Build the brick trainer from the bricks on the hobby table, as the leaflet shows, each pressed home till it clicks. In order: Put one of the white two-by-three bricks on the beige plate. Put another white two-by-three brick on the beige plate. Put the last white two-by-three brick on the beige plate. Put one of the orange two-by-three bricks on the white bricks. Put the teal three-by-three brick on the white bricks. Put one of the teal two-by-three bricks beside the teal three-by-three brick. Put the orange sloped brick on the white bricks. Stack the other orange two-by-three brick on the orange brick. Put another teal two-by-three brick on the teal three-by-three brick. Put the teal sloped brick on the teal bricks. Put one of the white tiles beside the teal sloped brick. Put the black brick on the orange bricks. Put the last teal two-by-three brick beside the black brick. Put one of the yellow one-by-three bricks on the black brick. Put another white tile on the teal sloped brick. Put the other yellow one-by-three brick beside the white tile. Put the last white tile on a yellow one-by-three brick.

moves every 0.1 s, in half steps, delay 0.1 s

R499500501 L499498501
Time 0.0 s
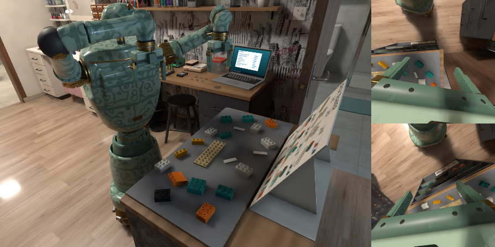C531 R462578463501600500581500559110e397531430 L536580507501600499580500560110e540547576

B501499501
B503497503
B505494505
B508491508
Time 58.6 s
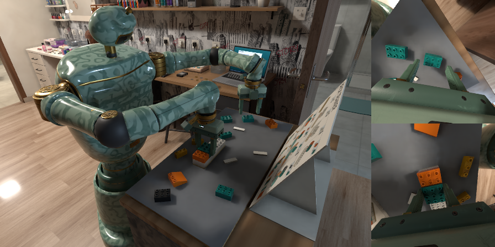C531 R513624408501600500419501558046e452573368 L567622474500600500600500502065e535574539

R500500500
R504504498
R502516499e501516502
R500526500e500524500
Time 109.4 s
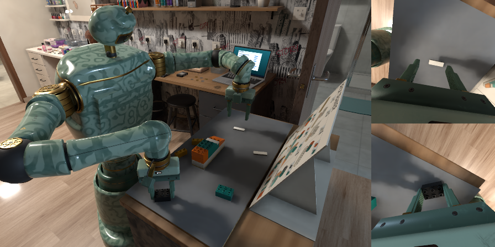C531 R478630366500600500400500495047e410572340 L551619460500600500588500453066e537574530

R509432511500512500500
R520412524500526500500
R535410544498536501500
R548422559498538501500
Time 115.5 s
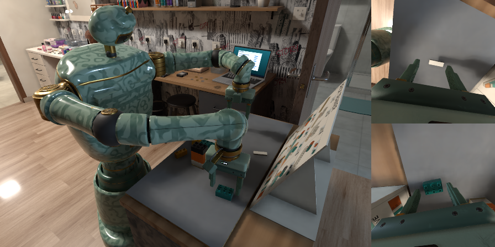C531 R524628367500600500411500546066e451572368 L551619460500600500588500453066e537574530

R498518501
R500508500
hold
hold
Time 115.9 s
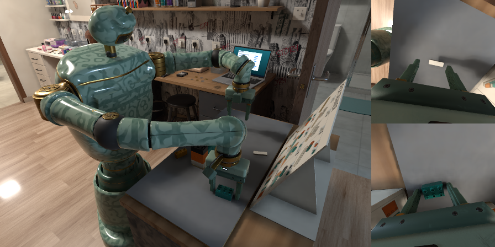C531 R524631367500600500411500546066e451574368 L551619460500600500588500453066e537574530

R498498501500500500460
R498498501500500500460
R498498501499500498460
R500500500499500498490
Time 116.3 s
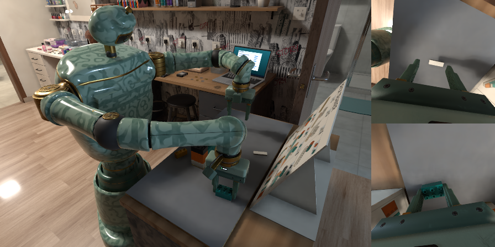C531 R524631367500600500411500546047e451574367 L551619460500600500588500453066e537574530

R499496503500500500490
R497472508501500502490
R493446518500502500500
R488424538500504500500
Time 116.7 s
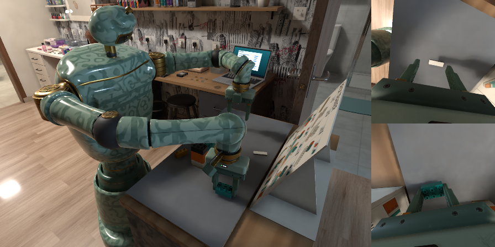C531 R524626368500600500411500546047e451571367 L551619460500600500588500453066e537574530

R481414561500506500500
R478414578500508500500
R477420585500508500500
R475428590503508501500e503464512
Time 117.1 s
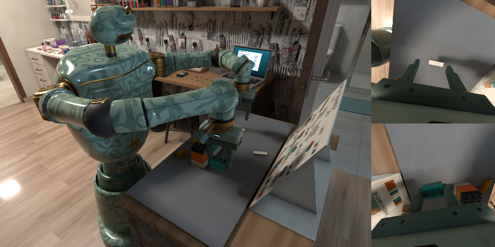C531 R520609383501600499414501551047e449561366 L551619460500600500588500453066e537574530

R473440595503508501500e507474515
R471466603501508502500e510488517
R473494602501508502500
R479538575501506502500
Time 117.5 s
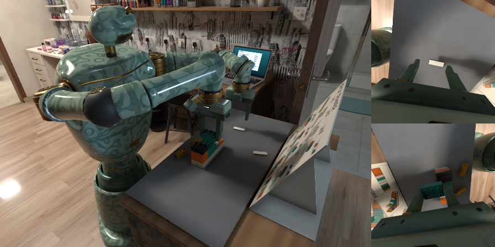C531 R514601403500600499417501556047e451558369 L551619460500600500588500453066e537574530

R486568543
R493558518502502499500
R496528506
R498508501
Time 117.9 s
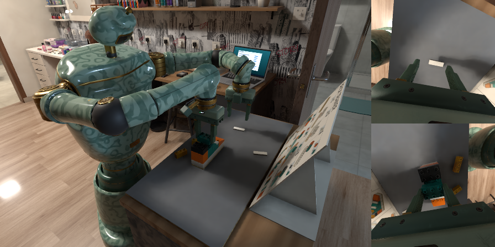C531 R513612409500600500418500557047e452565369 L551619460500600500588500453066e537574530

R500502500
hold
hold
hold
R494506496
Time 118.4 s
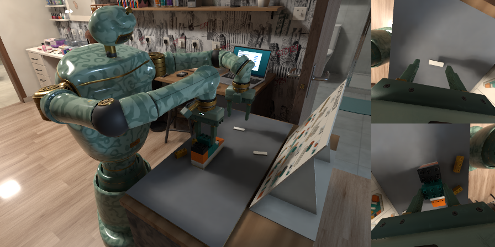C531 R513612409500600500418500557047e452565369 L551619460500600500588500453066e537574530

R492512493498500501500
R492512493
R494506496
R494502501
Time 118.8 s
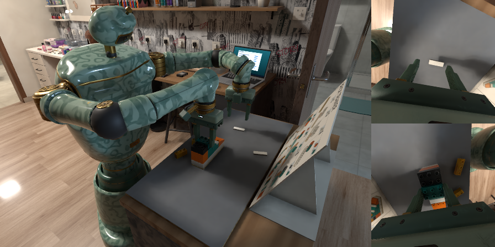C531 R512614408500600499418501557047e451566368 L551619460500600500588500453066e537574530

hold
R500500500
R503504497
R502514499
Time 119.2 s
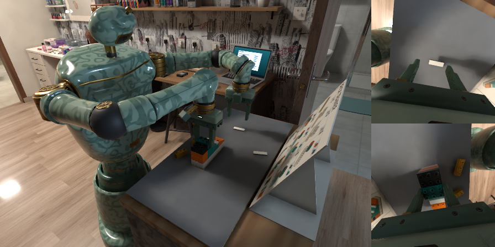C531 R511615408500600500418500557047e451566368 L551619460500600500588500453066e537574530

R500524500
R500524500
hold
hold
R498508501
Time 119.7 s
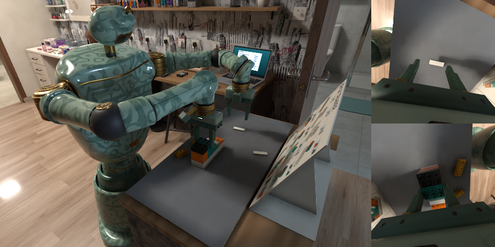C531 R511615408500600499418501557047e451567368 L551619460500600500588500453066e537574530

R498500501500500500514
R498498501
hold
hold
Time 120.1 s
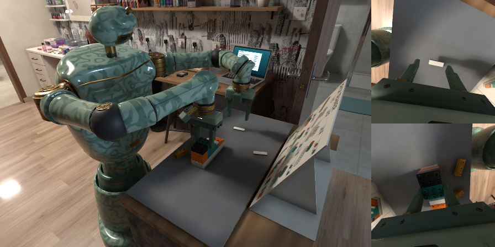C531 R511615408500600499418501557047e451567367 L551619460500600500588500453066e537574530

R498498501
hold
hold
hold
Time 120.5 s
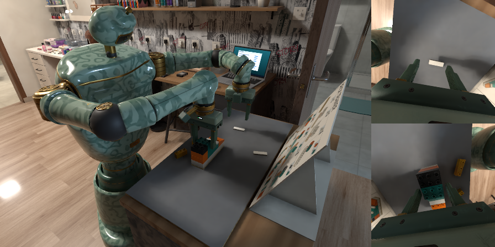C531 R511615408500600499418501557061e451567367 L551619460500600500588500453066e537574530

R498496501
R498478501500494500500
R498458501500484500500
R496448502500474500500
R495448502500468500505
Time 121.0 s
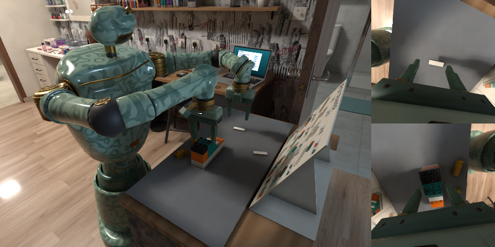C531 R511608408500600500412500548061e451562368 L551619460500600500588500453066e537574530

R492450501500464500500
R488452503500462500500
R481458506500462500500
R472466510500464500500
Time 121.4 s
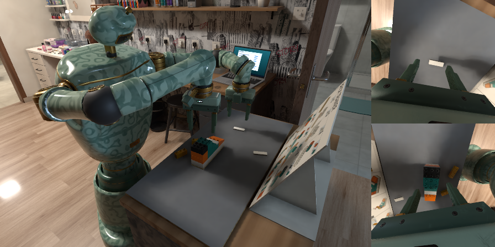C531 R509599409501600499403501523066e449554368 L551619460500600500588500453066e537574530

R464484512501464502500
R460506513501464502500
R462522513500464500500
R464532514500464500500
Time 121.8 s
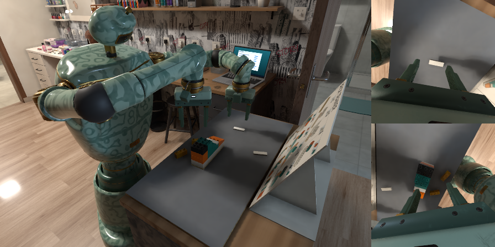C531 R501599411501600500400501497066e446554365 L551619460500600500588500453066e537574530

R468536512501464502500
R472540510501462502500
R475540509500462500500
R475542509500464500500
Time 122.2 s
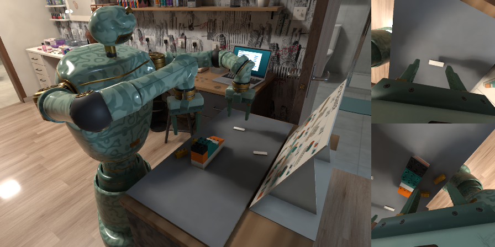C531 R495607413500600500405500470066e444558362 L551619460500600500588500453066e537574530

R477542508501464502500
R479544507501464502500
R481548506500468500500
R485550505502476499500
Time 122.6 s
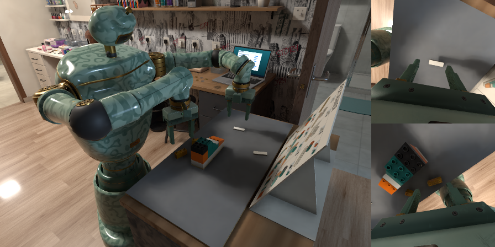C531 R491617415500600500415500447066e444563360 L551619460500600500588500453066e537574530

R490538502500488500500
R496520502500496500500
hold
hold
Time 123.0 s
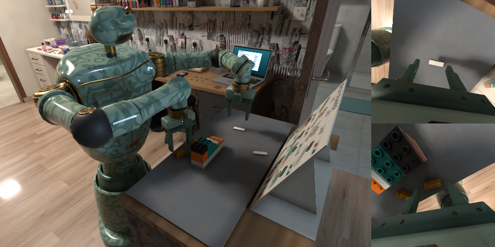C531 R490622415500600500418500442066e444566359 L551619460500600500588500453066e537574530

hold
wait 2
R500518500 L504500489
R500536500 L507502482
R500542500 L508512479
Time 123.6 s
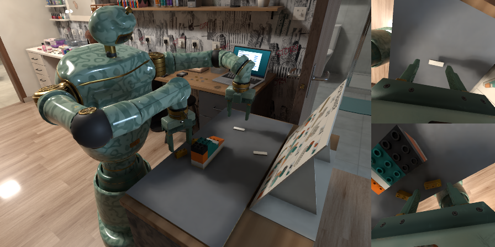C531 R490625415500600500418500443066e444568359 L552619459500600500588500453066e537575528

R498532501 L505518487499500498500
R498520501 L502512495
R498510501
hold
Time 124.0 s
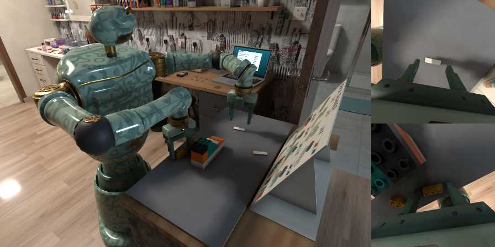C531 R490631415500600500418500442066e444571359 L553622457500600500588500453066e538576527

L498500501
R498498501500500500460 L498500501
R498498501500500500460
R498498501500500500460
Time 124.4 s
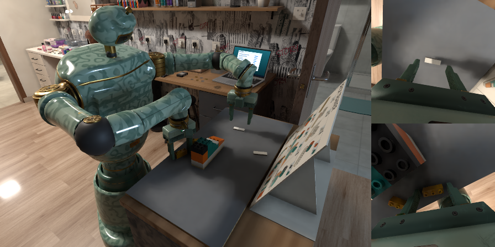C531 R490631415500600500418500443049e444571359 L553622457500600500588500453066e538576527

R500500500500500500490
R500496500500502500490
R500478500500504500490
R500458500500508500500
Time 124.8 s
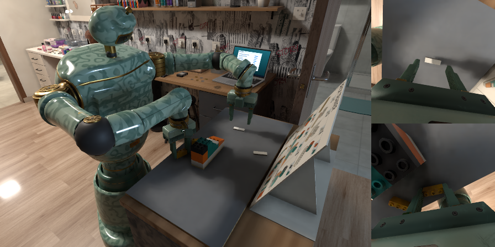C531 R490630415500600500417500444047e444570359 L553622457500600500588500453066e538576527

R500452500500520500500
R501456497500532500500e497488499
R505458496500538500500
R505460496500538500500
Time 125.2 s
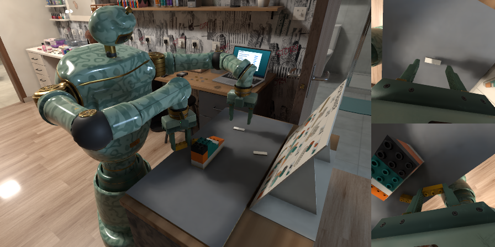C531 R491620414500600500408500461047e443567359 L553622457500600500588500453066e538576527

R506460495500538500500
R507460492498538501500
R510460489498538501500
R512462488500538500500
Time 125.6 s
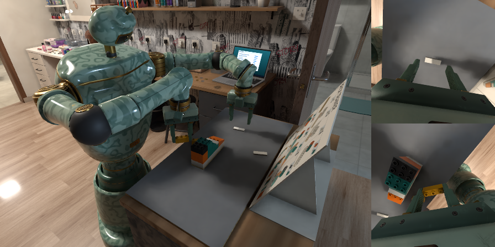C531 R493612413500600500401500488047e443563360 L553622457500600500588500453066e538576527

R513464485500538500500
R516466482500536500500
R520470480500536500500
R521474479499538498500
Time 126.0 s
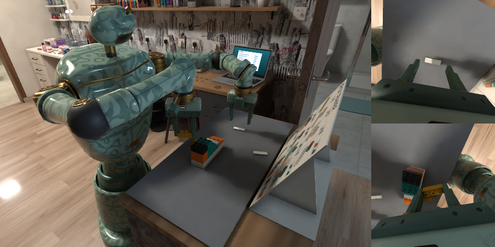C531 R496605409500600501401500515047e443560360 L553622457500600500588500453066e538576527

R522478477497538499500
R525484473498538501500
R527492473500538500500
R527502473500536500500
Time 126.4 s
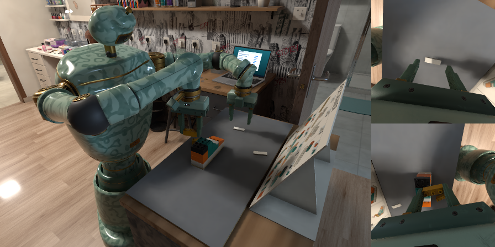C531 R502602404500600500409499542047e444558361 L553622457500600500588500453066e538576527

R524518476499530498500
R520530480499524498500
R510526489499514498500
R502516495500506500500
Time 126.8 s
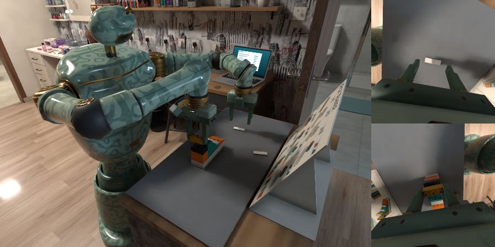C531 R506606399500600500418500557047e445562361 L553622457500600500588500453066e538576527

hold
hold
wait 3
R498506501499500498500
R498510501
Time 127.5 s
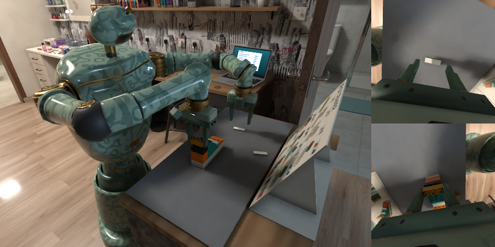C531 R506607399500600500418500557047e444563361 L553622457500600500588500453066e538576527

R500510500501500497500
R501504502
R497502503
R495500502
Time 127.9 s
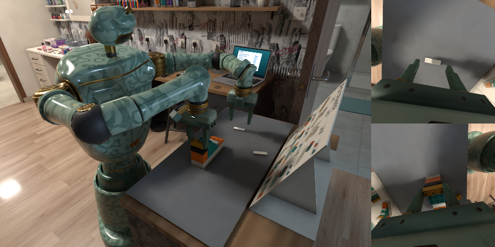C531 R506609400501600501418501557047e444564360 L553622457500600500588500453066e538576527

R495500498
R498500495
R502500495
R505502498
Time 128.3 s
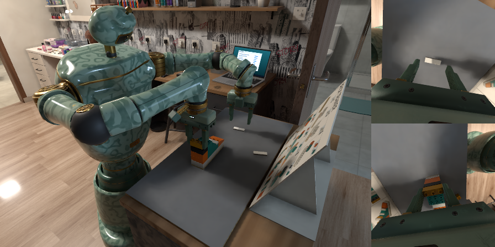C531 R505609399501600501418501557047e444564360 L553622457500600500588500453066e538576527

R503510501
R499518503
R499518503
hold
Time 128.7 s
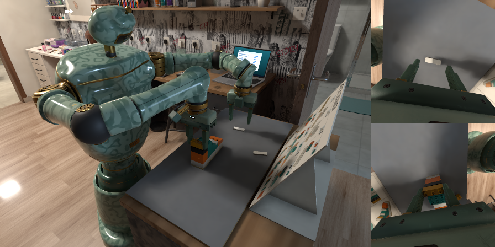C531 R505609399503600500418502558047e444564360 L552622457500600500588500453066e537576527

hold
hold
R501508502502496504500
R501498502502494504500
R501498502501494502500
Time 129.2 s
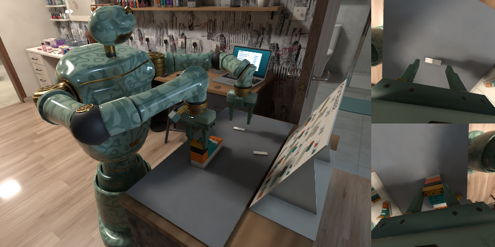C531 R506609399501600501418501557047e444564360 L553622457500600500588500453066e538576527

hold
R499500503
hold
R499500503
